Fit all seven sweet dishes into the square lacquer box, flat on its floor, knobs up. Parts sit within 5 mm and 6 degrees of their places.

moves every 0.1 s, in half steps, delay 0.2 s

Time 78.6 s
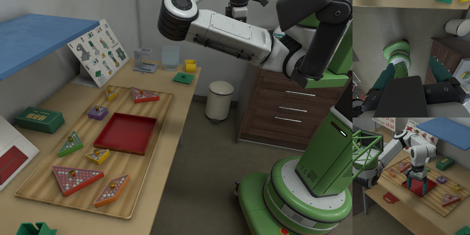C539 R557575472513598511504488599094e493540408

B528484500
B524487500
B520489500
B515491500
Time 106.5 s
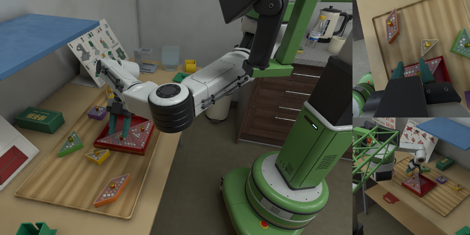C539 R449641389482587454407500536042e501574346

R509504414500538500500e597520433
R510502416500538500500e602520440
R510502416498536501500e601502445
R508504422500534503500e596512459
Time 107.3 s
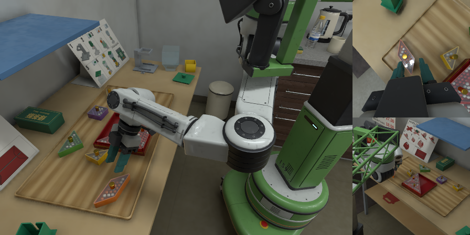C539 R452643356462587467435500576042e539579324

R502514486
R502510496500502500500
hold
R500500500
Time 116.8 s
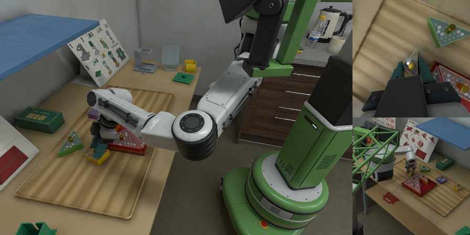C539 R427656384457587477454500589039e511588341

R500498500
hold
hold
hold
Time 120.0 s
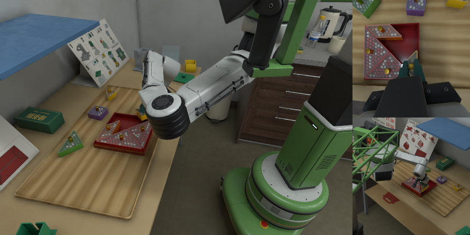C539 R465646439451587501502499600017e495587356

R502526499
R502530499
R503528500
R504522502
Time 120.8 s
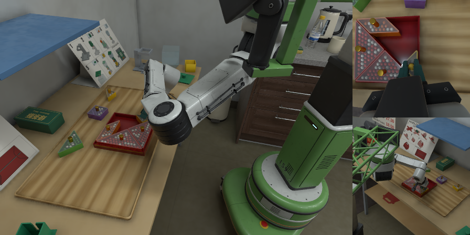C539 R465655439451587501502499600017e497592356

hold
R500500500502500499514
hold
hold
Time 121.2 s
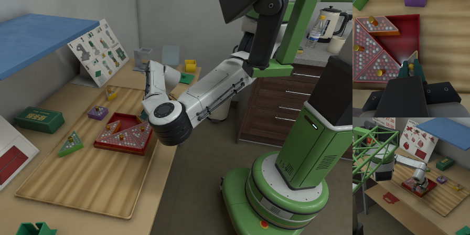C539 R465655439451587502502499600017e497593356

hold
hold
hold
hold
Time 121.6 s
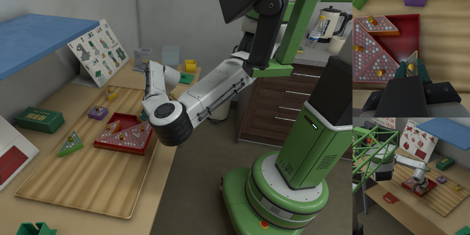C539 R465655439451587502502499600031e497593356

hold
R500480500500500500511e493482500
R498458501
R491440512
R481436524498502501500
R459452545e459474545
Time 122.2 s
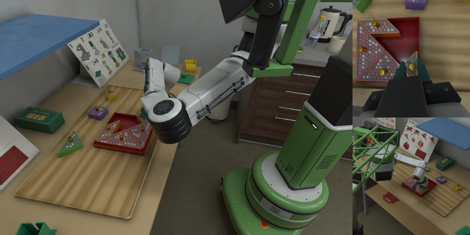C539 R465650439451587502502499600031e495588356

R440474564e451484566
R431490575500502500500e453494577
R431498578500502503500e457500576
R431502578500502503500e462500577
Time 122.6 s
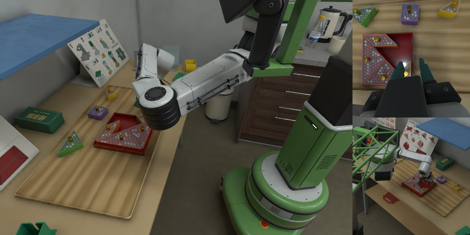C539 R455641450451587502503500600042e486585368

R429502579e466500579
R431502578501502502500e471496579
R431502578501504504500
R430502577
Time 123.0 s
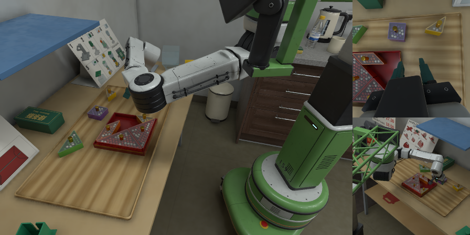C539 R441641467450587502504500600042e478584385

R431504575
R438506568501502502500
R447508559e491496566
R457512546500502503500
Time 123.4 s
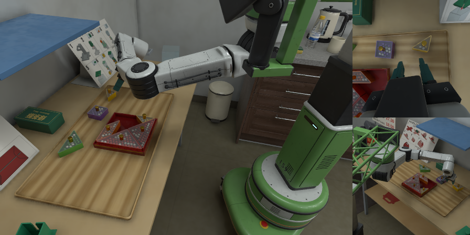C539 R426642483449586503505500600042e475585402

R466512535500502503500
R480514520
R492514509
hold
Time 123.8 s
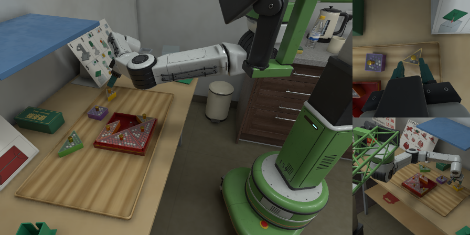C539 R418645492448586503507500600042e474585412

R500502500
hold
hold
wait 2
R494512499
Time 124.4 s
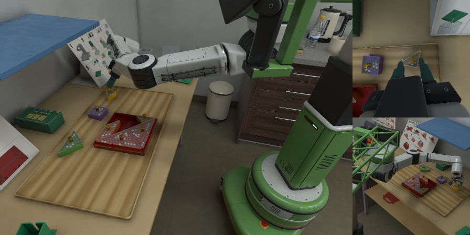C539 R417646492448585503507500600042e474585413

R488526501
R486534501
R487532502
R488526501
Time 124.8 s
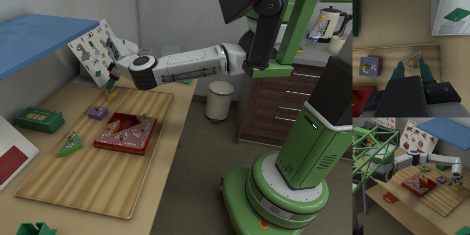C539 R415651492448585503507500600042e475588414

R491522502501500502460
R494514499501500502460
R497508500500500500460
R497504500
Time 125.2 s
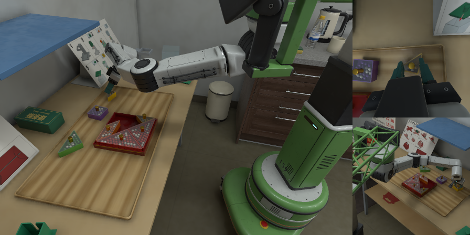C539 R413656493448585504507500600042e476591415

R500502500500500500462
hold
hold
R500498500
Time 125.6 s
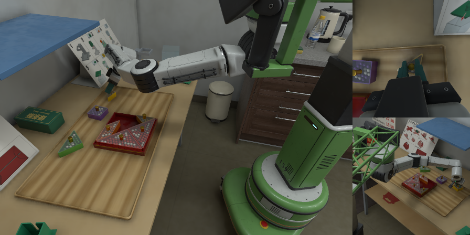C539 R413656493448585504507500600017e476591416

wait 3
R500478500e496484495
R500456500e492472493
R501432494500502500500e489462486
R507422485e490460473
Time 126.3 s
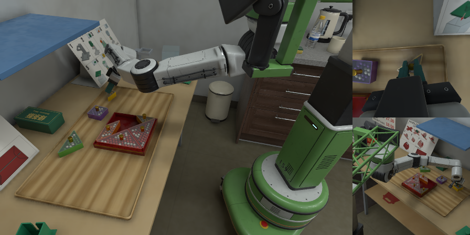C539 R413653493448585504507500600017e475588415

R518426460500508500500
R529444434500514500500
R533468414500518500500
R538486407500520500500e522496382
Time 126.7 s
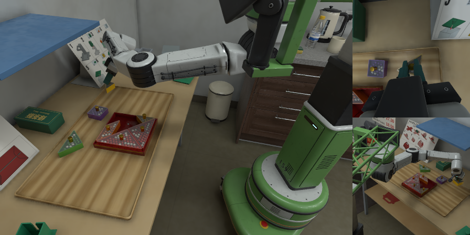C539 R415639487448585506511500599017e474582402

R541500403499522498500e531498383
R540500403499522498500e539500387
R540502403499522498500e549504387
R542502405500522500500e557504391
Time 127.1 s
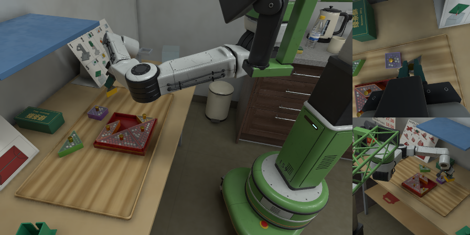C539 R423636467449585513526500597017e480581378

R542502405500520500500e563500394
R539500404502520499500e569500402
R539500404500520497500e574498408
R538502407500520500500e580498414
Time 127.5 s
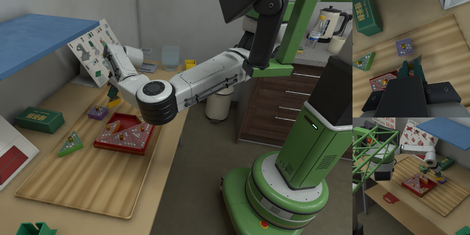C539 R432636447452585521540500592017e493581356

R537512418500518500500e577504429
R529524431500516500500e567508446
R520534456500510500500
R509538476500506500500
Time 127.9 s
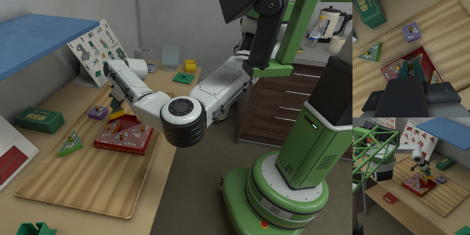C539 R440639427456585528554500584017e509582340

R504532492
R500520497
R502510499
hold
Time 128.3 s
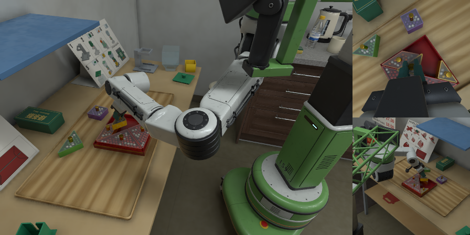C539 R441645424456585530556500583017e513586339

R500498500
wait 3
R500502500
R500508500499500498500
R500518500
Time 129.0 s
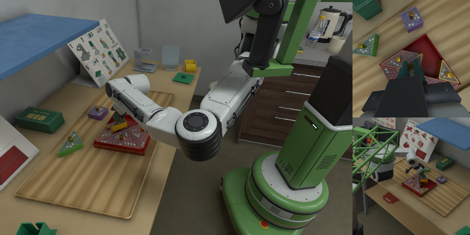C539 R441646424456585529556500583017e513586339

R500526500
R500528500
R499526498
R499522498
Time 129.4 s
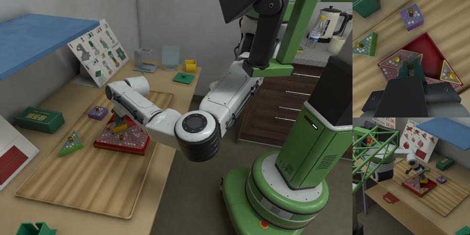C539 R441650424457586529556500583017e513589340

R498516497
R499510498
R499506498
hold
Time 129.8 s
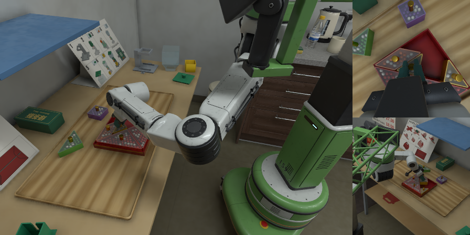C539 R441655424457585529556500583017e514591340

hold
hold
R500500500500500500514
hold
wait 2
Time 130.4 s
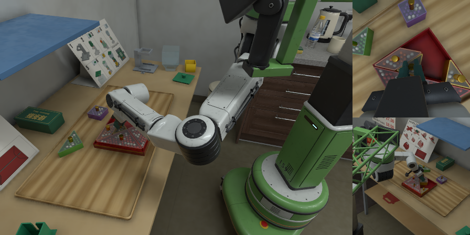C539 R441655423457585529556500583017e514592340

hold
hold
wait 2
R502478499500500500511e496482495
R499458498e494468492
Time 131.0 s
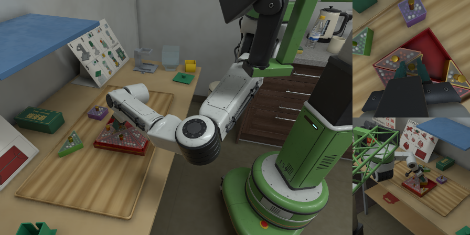C539 R441655423457585529556500583031e514592340

R488440494500504500500
R472434486500512500500
R447452469500522500500
R424476457500530500500
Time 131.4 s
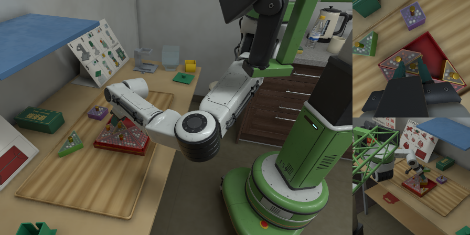C539 R439646422458586530558500582042e512584339

R413494450501534502500
R413500450501536502500
R413504450501536502500
R414504451501536502500e453516547
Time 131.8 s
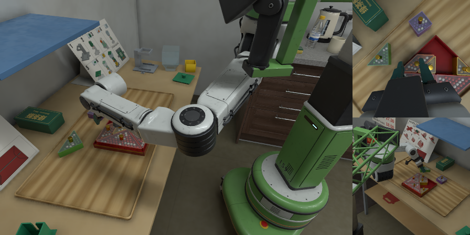C539 R423641413465585539574500567042e509586342

R424508454498532501500e446504552
R433510460498528501500
R447512469498522501500
R461516477498516501500
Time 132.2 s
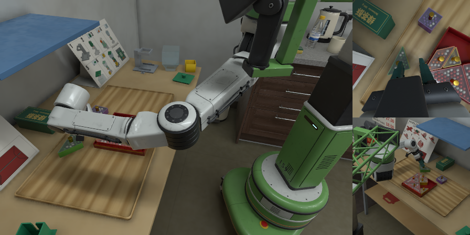C539 R405643402477585547589499545042e498588353

R477516485498510501500
R490514493
R498508497
hold
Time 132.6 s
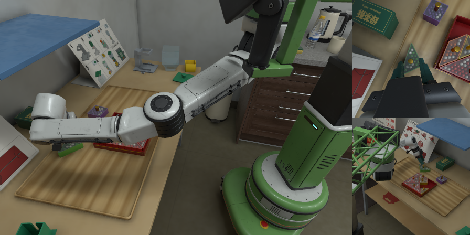C539 R399646399481585549593499537042e492589360

hold
hold
hold
R496512505
R496526511
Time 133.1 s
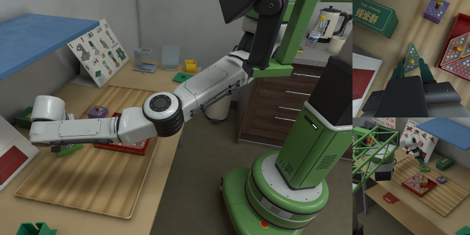C539 R399646399481585548593500537042e492589360

R495534514
R494532512500500503500
R496528511
R497522510500500500460
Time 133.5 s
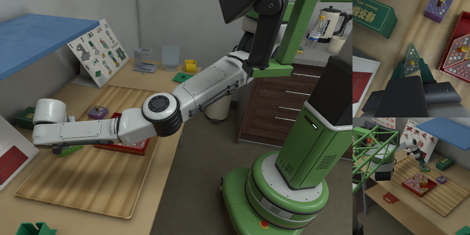C539 R398652401481585548593500537042e491592364

R496514505500500500460
R498510504500500500460
hold
hold
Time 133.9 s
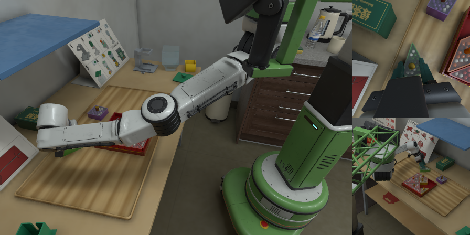C539 R397656402480585549593500537042e490594366

R500498500500500500464
hold
hold
hold
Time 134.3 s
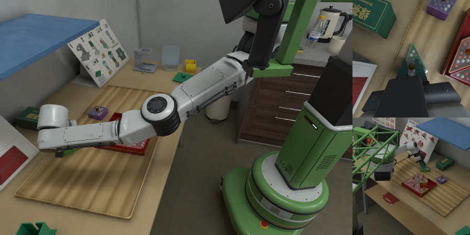C539 R397656402480585548593500537017e490594366

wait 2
R501478502
R501454502e503472480
R503428500498498501500
R504414502500492500500
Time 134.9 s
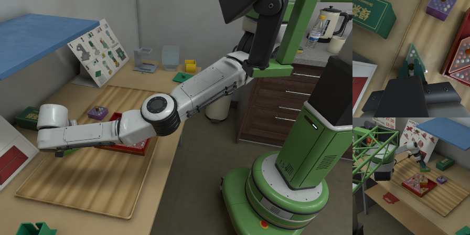C539 R397652403480585548593500537017e490592365

R510422510500480500500
R516446518500470500500
R519472523500464500500
R519490523502462499500e521480467
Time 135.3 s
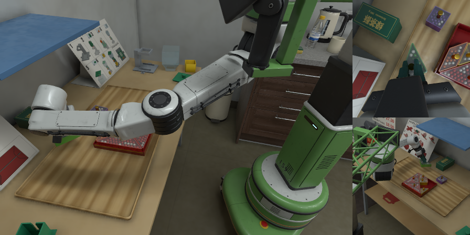C539 R399637405473586545587501550017e494585356

R519498523503462500500
R521498522502462499500
R521498522500462500500
R521498522500462500500
